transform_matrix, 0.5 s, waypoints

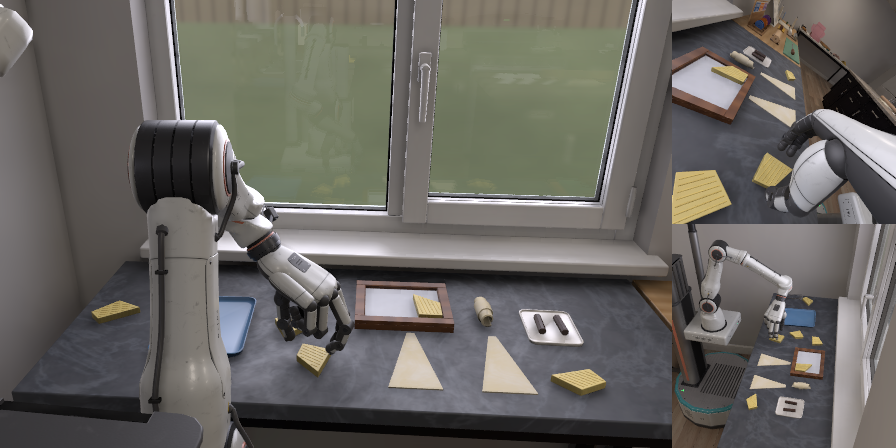R 515 -67 56, 0 0 -100, -21 -98 0, 68, tips 21 22 176, 34 111 178, 9 111 178, -14 57 94, -31 55 84. Base. Camera -429 -220 696, 91 10 -39, 12 -99 1
matrix: 0.977 -0.212 -0.001 0.515 -0.212 -0.977 -0.003 -0.067 0.000 0.003 -1.000 0.056; gripper: 0.068; thumb: 0.021 0.022 0.176; index: 0.034 0.111 0.178; middle: 0.009 0.111 0.178; ring: -0.014 0.057 0.094; little: -0.031 0.055 0.084
base: 0.000 0.000 0.000

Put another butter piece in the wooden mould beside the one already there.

matrix: 0.977 -0.211 -0.002 0.513 -0.211 -0.977 -0.003 -0.068 -0.002 0.003 -1.000 0.019; ring: -0.014 0.057 0.093; little: -0.030 0.055 0.085
